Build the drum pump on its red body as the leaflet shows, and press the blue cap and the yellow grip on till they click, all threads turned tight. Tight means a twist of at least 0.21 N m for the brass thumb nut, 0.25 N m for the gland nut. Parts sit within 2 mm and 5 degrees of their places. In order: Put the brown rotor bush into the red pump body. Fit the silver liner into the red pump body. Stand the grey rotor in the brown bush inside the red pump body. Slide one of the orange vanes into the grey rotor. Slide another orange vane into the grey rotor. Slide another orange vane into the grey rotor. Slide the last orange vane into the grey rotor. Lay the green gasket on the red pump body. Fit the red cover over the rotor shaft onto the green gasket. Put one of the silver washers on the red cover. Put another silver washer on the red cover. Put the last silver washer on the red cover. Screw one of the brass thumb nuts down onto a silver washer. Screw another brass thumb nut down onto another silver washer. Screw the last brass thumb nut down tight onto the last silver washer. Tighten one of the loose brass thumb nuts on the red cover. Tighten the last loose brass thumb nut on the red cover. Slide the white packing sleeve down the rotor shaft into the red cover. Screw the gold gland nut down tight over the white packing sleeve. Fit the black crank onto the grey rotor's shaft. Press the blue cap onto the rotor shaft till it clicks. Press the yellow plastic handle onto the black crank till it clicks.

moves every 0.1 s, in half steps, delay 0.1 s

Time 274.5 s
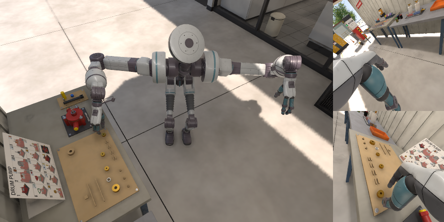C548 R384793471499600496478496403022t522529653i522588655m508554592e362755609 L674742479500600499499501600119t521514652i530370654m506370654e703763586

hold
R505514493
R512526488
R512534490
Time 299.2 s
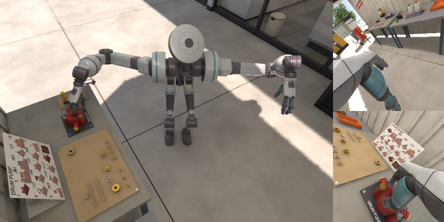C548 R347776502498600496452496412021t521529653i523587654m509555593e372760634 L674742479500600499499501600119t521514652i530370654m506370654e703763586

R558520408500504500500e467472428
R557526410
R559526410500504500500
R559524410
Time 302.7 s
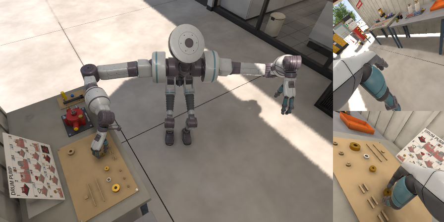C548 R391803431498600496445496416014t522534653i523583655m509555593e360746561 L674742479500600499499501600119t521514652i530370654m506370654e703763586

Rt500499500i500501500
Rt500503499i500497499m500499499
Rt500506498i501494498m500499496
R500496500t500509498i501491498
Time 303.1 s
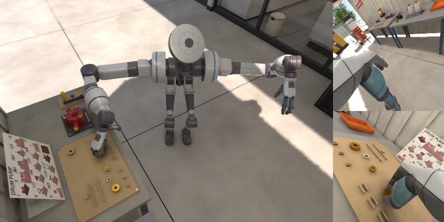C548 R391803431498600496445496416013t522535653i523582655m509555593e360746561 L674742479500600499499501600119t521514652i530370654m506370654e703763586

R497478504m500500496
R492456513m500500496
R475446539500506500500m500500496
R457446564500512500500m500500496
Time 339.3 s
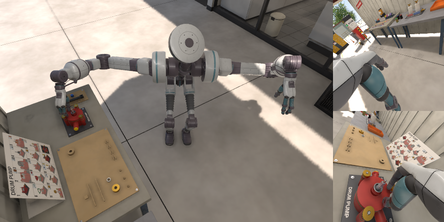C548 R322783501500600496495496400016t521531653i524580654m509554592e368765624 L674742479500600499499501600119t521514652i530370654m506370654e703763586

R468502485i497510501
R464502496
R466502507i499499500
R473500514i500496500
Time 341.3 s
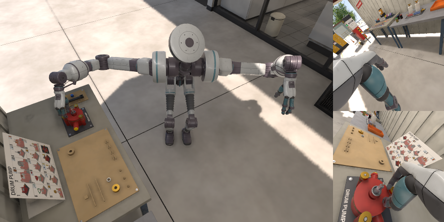C548 R321783498500600496496496400018t521531653i524584654m509554592e367765621 L675742479500600499499501600119t521514652i530370654m506370654e703762586

R464502506
R473500516i499498500e500494502
R482500523i500495499
R492500525i500494499
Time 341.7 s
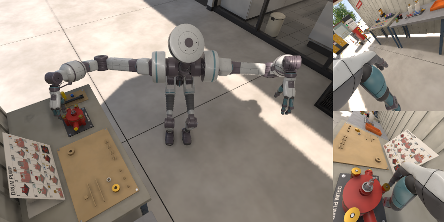C548 R314783499500600496495496400022t521531653i521593656m509554592e366764619 L674742479500600499499501600119t521514652i530370654m506370654e703762586

R500500526i500492499
R508500526i500491499
R520500524i501489499
R528498515
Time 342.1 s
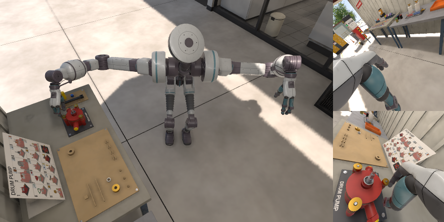C548 R313784504500600496494496400020t521531653i522588655m509554592e368765623 L674742479500600499499501600119t521514652i530370654m506370654e703762586

R534498504i500496499
R529498495
R525500486i499502500
R518502479i499504500
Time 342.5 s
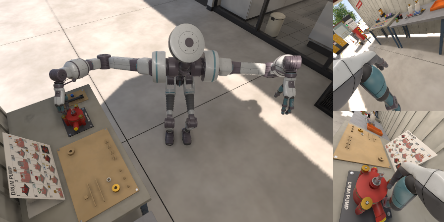C548 R320783506499600496494496400016t521531653i523581654m509554592e369767626 L674742479500600499499501600119t521514652i530370654m506370654e703762586

R510502473i499505501e492488487
R500500474i499507501
R490500474i498509502
R478502476i498511502
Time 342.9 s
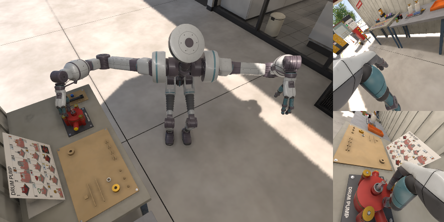C548 R322783501500600496495496400015t521531653i524578653m509554592e368765624 L674742479500600499499501600119t521514652i530370654m506370654e703763586

R468502483i497511502
R462504496i497508501
R464502506i498501500
R471500515i499498499
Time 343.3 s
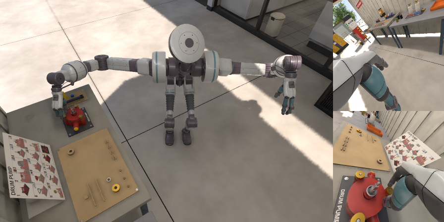C548 R317783497500600496495496400022t521531653i522592656m509554592e366764619 L674742479500600499499501600119t521514652i530370654m506370654e703763586

R480500523i500496499
R492500525i500495499
R500500526i500493499
R506496527i500491499e507500519
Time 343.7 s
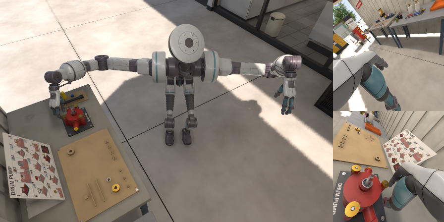C548 R313784502500600496494496400022t521531653i521593655m509554592e367765620 L674742479500600499499501600119t521514652i530370654m506370654e703763586

R510490526i501490499e509500522
R509490518i500491499
Ri500497500
R500500500i500501500
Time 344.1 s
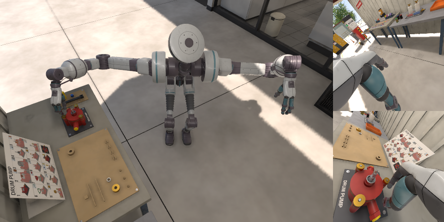C548 R314782507500600495494495400018t521531653i523584654m509554592e368765624 L674742479500600499499501600119t521514652i530370654m506370654e703763586

Ri500503500
hold
R501500494
R505502485
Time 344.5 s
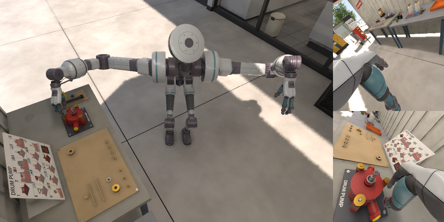C548 R314782507500600496495496400018t521531653i523585654m509554592e368765624 L674742479500600499499501600119t521514652i530370654m506370654e703763586

R506502475
R509502469
R512504463i499507502
R517504460i498512503
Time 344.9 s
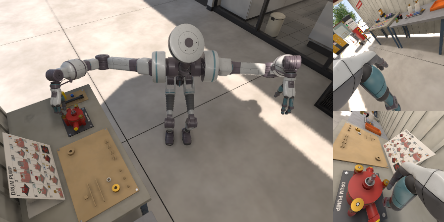C548 R314782504499600496494496400014t521531653i524576652m509554592e367765622 L674742479500600499499501600119t521514652i530370654m506370654e703763586

R519504459i497518504
R524504455i496525505
R525504458i495532506
Ri494540508
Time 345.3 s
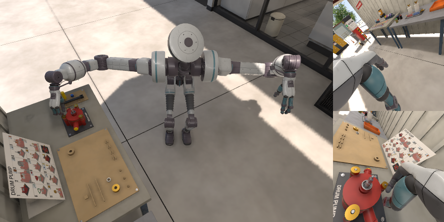C548 R313783500499600496492496400007t521531653i526562648m509554592e366764619 L673742479500600499499501600119t521514652i530370654m506370654e703763586

Ri493547508
Ri492552508
Ri492557506
R537502460i492561504
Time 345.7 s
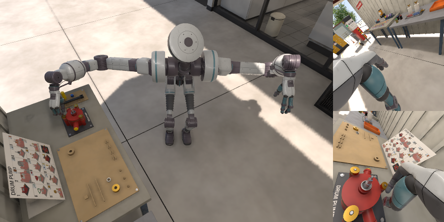C548 R313783500499600496493496400007t521531653i526562649m509554592e366764619 L673741480500600499499501600119t521514652i530370654m506370654e703763586

R554508446500494498500i492559503e494490487
R505502493502500500500t500503501i494548502 B500500500
Ri502483501
Rt500505500i504464502
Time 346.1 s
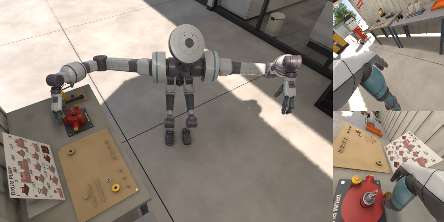C548 R317782494498600497494497400038t521529653i518621654m509554592e365763617 L675743478500600499498501600119t521514652i530370654m506370654e703763587

Ri504467500
R500500498i502482499
R503498494t500497500i501496499
R501502504500498500500
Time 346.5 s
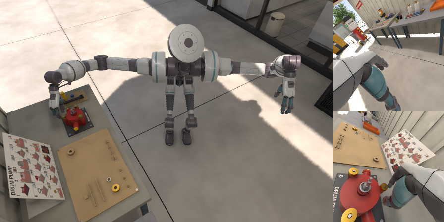C548 R313782498499600496492496400015t521534653i522586655m509554592e366763619 L673742479500600499499501600119t521514652i530370654m506370654e703763586

R497510516500496500500
R494510521500496498500i500499499
R494506525
R500502526i500496499
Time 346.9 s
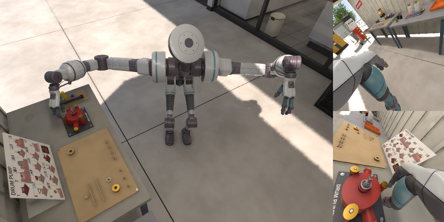C548 R312783501499600496494496400020t521531653i522588655m509554592e366764620 L673742479500600499499501600119t521514652i530370654m506370654e703763586

R506500527
R515498523i500498500
R522500516
R525500506i500500501
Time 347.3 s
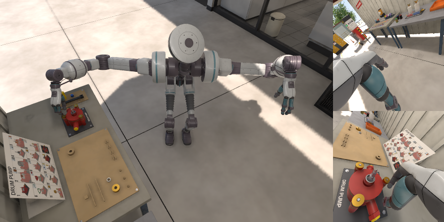C548 R314783506499600496494496400018t521531653i523585654m509554592e368766624 L674742478500600499499501600119t521514652i530370654m506370654e703763586

R528500501i500501500
R526500492i500501500
R521500481
R514500476
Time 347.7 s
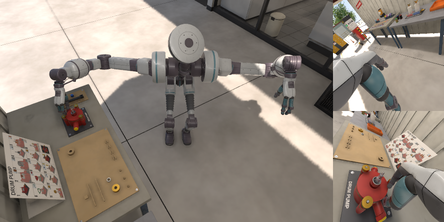C548 R319783507499600496494496400018t521531653i523584654m509554592e369767627 L674742478500600499499501600119t521514652i530370654m506370654e703763586

R505502472
R495502471i499506501
R484502473i498511502
R473500477i497516503
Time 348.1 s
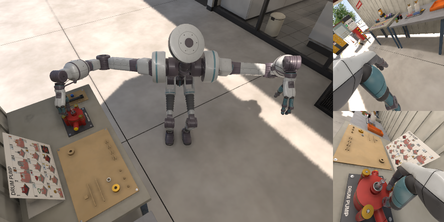C548 R321783502500600496495496400012t521531653i525574652m509554592e368767624 L674742479500600499499501600119t521514652i530370654m506370654e703763586

R462500484i495522505e489486478
R455500493i494529506e492488485
R454500498i493537507e495492491
R467506503i492540506
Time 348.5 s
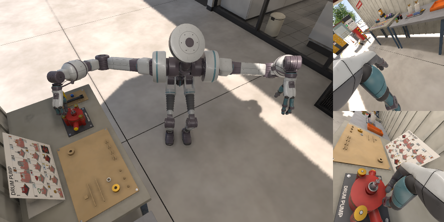C548 R317783501500600497495497400008t521531653i526565650m509554592e366765621 L674742479500600499499501600119t521514652i530370654m506370654e703763586

R483506507i492541504
R492502511i495526500
R493490519500500502500i500494499
R493490517i502481499
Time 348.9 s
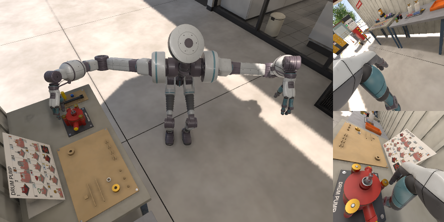C548 R312783503500600496495496400029t521531653i520607656m509554592e366765621 L674742478500600499499501600119t521514652i530370654m506370654e702763586

Ri503479499
R498502502i502488499
hold
Ri500498500
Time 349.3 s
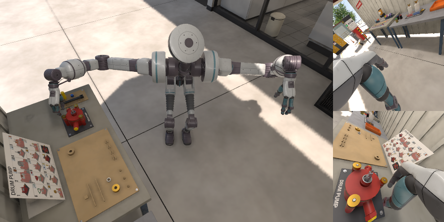C548 R311782505499600496495496400020t521531653i522588655m509554592e367765622 L674742478500600499499501600119t521514652i530370654m506370654e703763586

R508502499
R518508499
R524510504
R525504510
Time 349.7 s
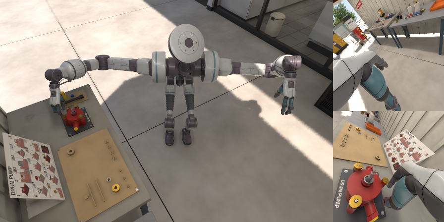C548 R313783505499600496495496400019t521531653i523586655m509554592e367766623 L674742478500600499499501600119t521514652i530370654m506370654e703763586

R530502505
R533502497
R531502487
R524502480
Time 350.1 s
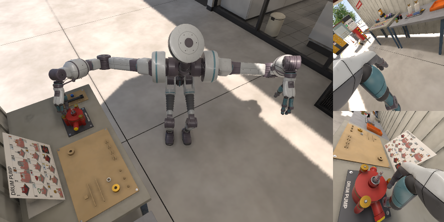C548 R319783507499600495494495400017t521531653i523583654m509554592e369768626 L674742479500600499499501600119t521514652i530370654m506370654e703763586

R514502474i499504501
R505502470i499506501e491488482
R493500470i499508501e489484480
R482502473i498510501
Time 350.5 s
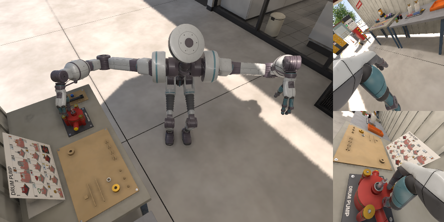C548 R322783502499600496495496400015t521531653i524579654m509554592e368767624 L674742479500600499499501600119t521514652i530370654m506370654e703763586

R473502479i498510501
R463502490i497510501
R463502502i498503500
R468500511i498498500
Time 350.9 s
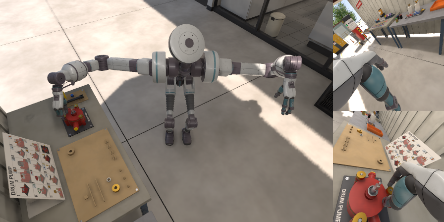C548 R318783498500600496495496400021t521531653i522592655m509554592e366765620 L674742478500600499499501600119t521514652i530370654m506370654e703763586

R479498519i499496500
R486500524i500494500
R496500526i500493499
R506500527i500491499
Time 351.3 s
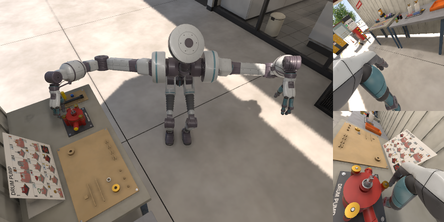C548 R313784501499600496495496400022t521531653i521593656m509554592e366765620 L674742478500600499499501600119t521514652i530370654m506370654e703763586

R516500523i500491499
R523498518i500494499
R529498507i500496499e507500517
R533500497e506496515
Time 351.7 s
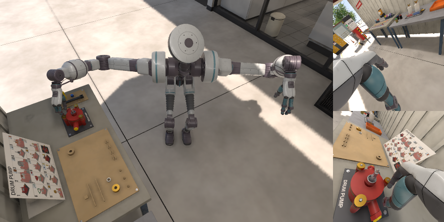C548 R315784507499600496494496400018t521531653i523584655m509554592e368767625 L673742478500600499499501600119t521514652i530370654m506370654e703763585

R528500488i499501500
R521500481
R514500476i499503501
R505502472i499505501
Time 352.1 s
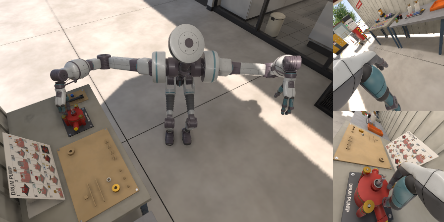C548 R321783505499600496495496400016t521531653i523581654m509554592e369767626 L674742479500600499499501600119t521514652i530370654m506370654e703763586

R499496469i498507501
R495492467i498510501
R494494475i498510501
R496498489i498507501
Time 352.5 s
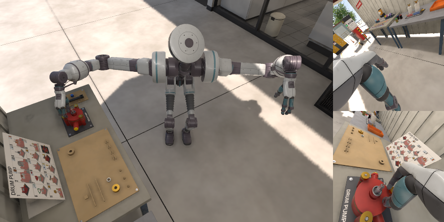C548 R322782498499600496495496400017t521531653i523583654m509554592e367765622 L674742479500600499499501600119t521514652i530370654m506370654e703763586

Ri500499500
hold
hold
R500494500i500498500
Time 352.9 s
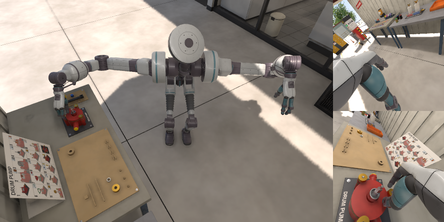C548 R322782497499600496495496400019t521531653i522587655m509554592e366765620 L674742478500600499499501600119t521514652i530370654m506370654e703763586

R500484500
R500476500
R500476500
R500486500
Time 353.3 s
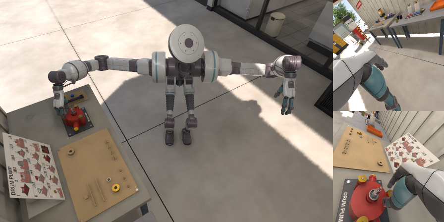C548 R322779497499600496495496400019t521531653i522586655m509554592e366765620 L674742478500600499499501600119t521514652i530370654m506370654e703763586

R500496500
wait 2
Rt500499500i500501500m500500501
Rt500493501i501509502m499501508
Rt500478503i503523503m498507530
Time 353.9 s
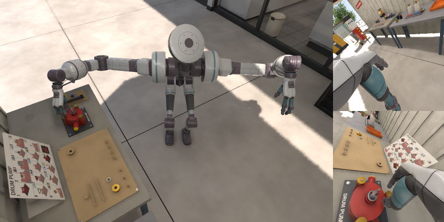C548 R322777497499600496495496400019t521531653i522586655m509554593e366764619 L674742478500600499499501600119t521514652i530370654m506370654e703763586

Rt500465501i507534501m498537554
Rt500464498i508529498m501562552
Rt500475496i506522496m502563531
Ri505511497m501541508
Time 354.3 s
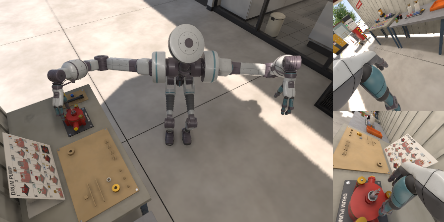C548 R322777497499600496495496400082t521499655i529618657m508584646e366764619 L674742478500600499499501600119t521514652i530370654m506370654e703763586

Rm501522500
hold
R498500500t500502501i501499500m500495500
R498500500500494500500t500505501i500496499m500488500
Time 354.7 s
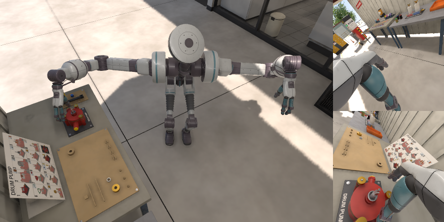C548 R322777497499600496495496400119t521486652i533626655m509629654e366764619 L674742478500600499499501600119t521514652i530370654m506370654e703763586

R496500497500490500500t500509501i500494499m500488500
R496500497500488500500t500511501i500493499m500491500
R496500497500486500500t500512501i500493499m500491500
R496502497500486500500i500491500m500489500e496494489
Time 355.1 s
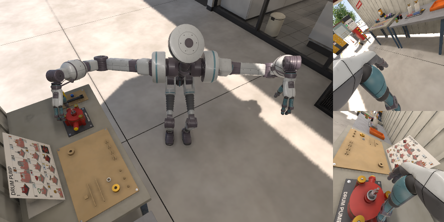C548 R321777497500600496501496400103t521494654i533618655m509616654e365764617 L674742478500600499499501600119t521514652i530370654m506370654e703763586

R496500497500486500500t500504498i500490500m500489500
R496500497500486500500t500505499i500489500m500489500
R496500497500486500500t500508500i500489500m500489500
R494500497500486500500t500510500i500489500m500489500
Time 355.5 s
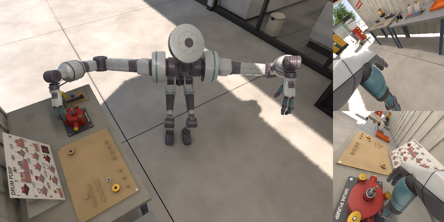C548 R320777496500600495512495401081t521504653i533607655m509603654e364763615 L674742478500600499499501600119t521514652i530370654m506370654e703763586

R496500499500486500500t500511500i500489500m500489500
R496502497500486500500t500511500i500489500m500489500
R496502497502486500500t500511500i500489500m500495500
R496500497502486500500t500511500i500495500m500496500
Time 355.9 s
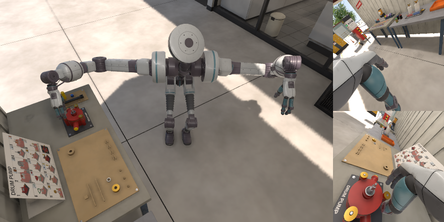C548 R319778496501600495523495403055t521516653i533593655m509589655e363763612 L674742478500600499499501600119t521514652i530370654m506370654e703763586

R494500497500486500500t500510500i500496500
R496500497500486500500t501500500m500498500
R496500497500488500500t500499500i500499500
R496500499500488500500t500502500i500499500
